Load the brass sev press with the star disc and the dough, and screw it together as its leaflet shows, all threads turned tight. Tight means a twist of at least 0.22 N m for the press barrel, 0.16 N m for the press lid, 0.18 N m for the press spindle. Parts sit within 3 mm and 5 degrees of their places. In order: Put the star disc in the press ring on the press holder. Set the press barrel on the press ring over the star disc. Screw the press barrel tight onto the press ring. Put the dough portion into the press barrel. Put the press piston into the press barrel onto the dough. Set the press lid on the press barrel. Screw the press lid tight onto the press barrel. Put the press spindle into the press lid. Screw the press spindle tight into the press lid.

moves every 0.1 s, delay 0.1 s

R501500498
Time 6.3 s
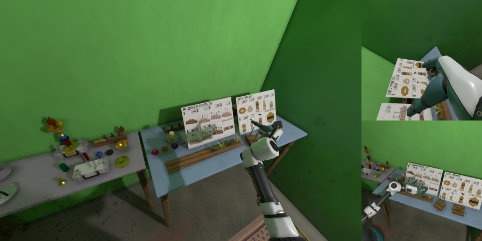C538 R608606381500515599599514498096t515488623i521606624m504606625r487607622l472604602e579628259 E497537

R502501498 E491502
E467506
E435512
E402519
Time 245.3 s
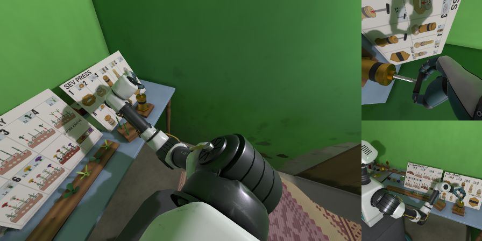C548 R450604404542555572416495554046t515518624i524585625m506572625r490543556l478542551e500619312 E444547

R496502503500537500500
R497502504500533499500
R499501503500524500500i498481498
R501501501500512500500
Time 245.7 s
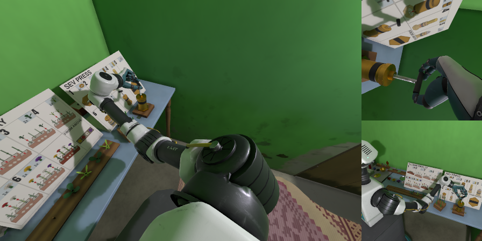C548 R449604404571555545450495586046t514518624i524585625m506572625r490543556l478542551e483608314 E444547

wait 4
Rt502514498i498486499
Rt501505500i499495500m501500500
Rt500499500i500501500m500501500
Rt500497500i500503500m500504500
Rt500495500i500505500m500506500
Rt500485500i500511500m500521500r500498504l500499504
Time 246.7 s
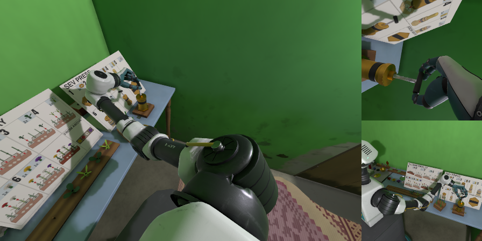C548 R449604404575555537459494591048t515516624i524587625m506572625r490543556l478542551e479604315 E444547

Rt500488500i500509500m501523500r500499503l500499503
Ri500502500m501521499r500498507l501498506
Ri500494500m501504500r500499504l501499503
Rm500496500r500500504l500500503
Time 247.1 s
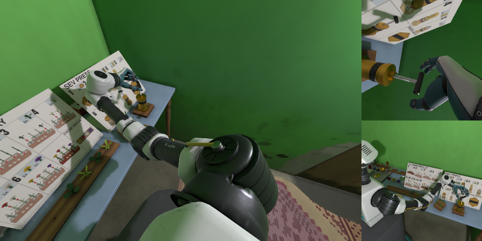C548 R449605404575555537459495591078t514503624i524596626m506596625r490542560l478540554e480604314 E444547

Rm500493501r500500502l500500502
Rr500500502
R502501501r500500502
Rr500500502l501500501
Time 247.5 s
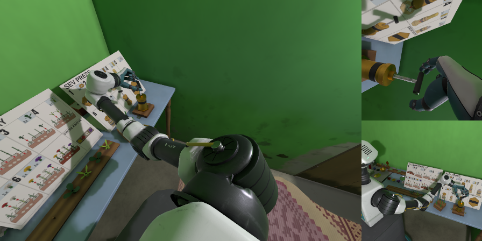C548 R449604404575555537459495591074t515503624i524591626m506591625r490541564l478540558e480604314 E444547

Rr500499501
R502500501r500499501
R502499501
R502496501
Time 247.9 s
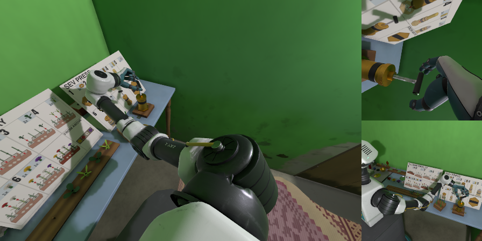C548 R449604404575555537459495591073t515503624i524591626m506591626r490540566l479539559e479604315 E444547

R502493500
R502489500
R502487500
R502487500
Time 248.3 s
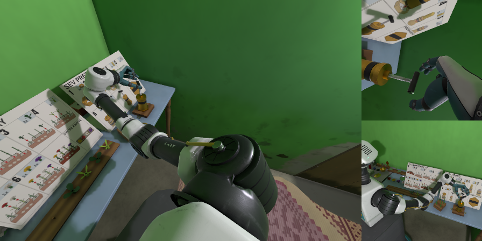C548 R449601404575555537459495591073t515503624i524591626m506591626r490540566l479539559e479603315 E444547

R502489500
hold
R503499500
hold
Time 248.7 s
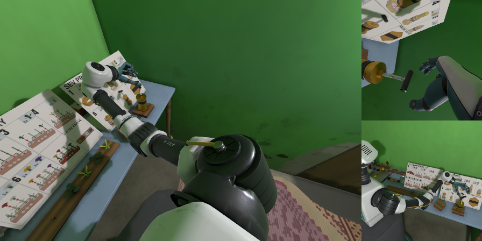C548 R449597404575555537459495591073t515503624i524591626m506591626r490540566l479539559e478601316 E444547

hold
R502501500
hold
hold
R501501500
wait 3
R503500499495492502500t500513501i500489500m500488500
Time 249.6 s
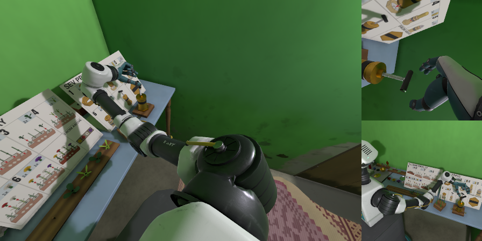C548 R448597404575555537459495591073t515503624i524591626m506591626r490540566l479539559e478601316 E444547

R504500499490483504500
R506501499485474506500t500512500i500489500m500488500
R507501500482468507500t500509500i500488500m500489500
R506500500481466507500t500508500i500495500m500494500
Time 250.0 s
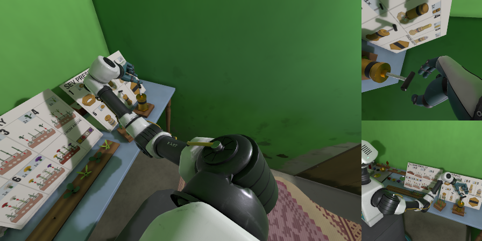C548 R449597404561565546437505577048t515516625i524578626m506578626r490540566l479539559e482604317 E444547

R505500500482467507500t500502500i500494500m500495500
R505501500482468507500t500504500
R505501501482469507500t501504499i499495499m500496499
R506501502482470507500t500503500i500499500m500499500
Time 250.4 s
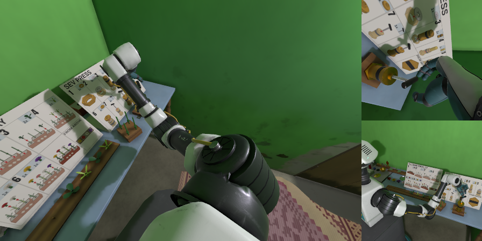C548 R449597404532581550408512538035t515521625i524571626m506571626r490540566l479539559e497605327 E444547

R506502502483471507500
R506505502483473506500i500501500m500501500
R505507502485476506500
R504510502489483505500
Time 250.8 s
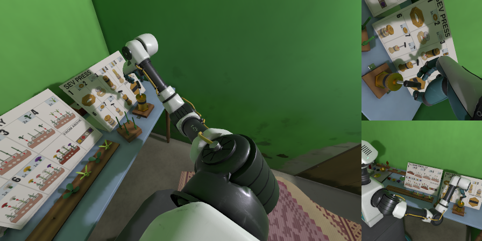C548 R449599404507592537401509497032t515523625i524570625m506570625r490540566l479539559e512597339 E444547

R504512502494491503500
R503513501497496502500
R502511501
R502509500
